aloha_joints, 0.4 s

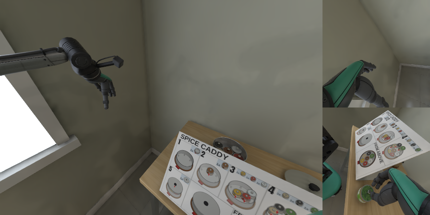R joints 26 133 -127 134 63 41 -11, 12 -405 943, 5 1 -100, 98 19 5, 13, tips 15 32 124, 24 61 126, 6 61 126, -10 40 66, -21 40 60. L joints 114 45 -98 97 78 -73 55, 554 150 1237, 0 0 -100, -100 0 0, 96, tips 15 12 123, 21 -106 124, 4 -106 125, -13 -107 122, -28 -104 102. Torso joints 380. Base. Camera 98 -14 1461, 84 -13 -53, -15 -99 0
[1.993, 0.778, -1.717, 1.694, 1.353, -1.282, 0.961, 1.00, 0.015, 0.012, 0.123, 0.021, -0.106, 0.124, 0.004, -0.106, 0.125, -0.013, -0.107, 0.122, -0.028, -0.104, 0.102, 0.445, 2.314, -2.220, 2.332, 1.103, 0.711, -0.191, 0.14, 0.015, 0.032, 0.124, 0.024, 0.061, 0.126, 0.006, 0.061, 0.126, -0.010, 0.040, 0.066, -0.021, 0.040, 0.060, 0.380, 0.000, 0.000, 0.000]

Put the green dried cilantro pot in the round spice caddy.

[1.993, 0.777, -1.717, 1.694, 1.353, -1.283, 0.961, 1.00, 0.015, 0.012, 0.123, 0.021, -0.106, 0.124, 0.004, -0.106, 0.125, -0.013, -0.107, 0.122, -0.028, -0.104, 0.102, 0.450, 2.306, -2.232, 2.332, 1.105, 0.708, -0.206, 0.14, 0.015, 0.032, 0.125, 0.024, 0.060, 0.125, 0.006, 0.061, 0.126, -0.010, 0.040, 0.065, -0.021, 0.040, 0.059, 0.380, 0.000, 0.000, 0.000]
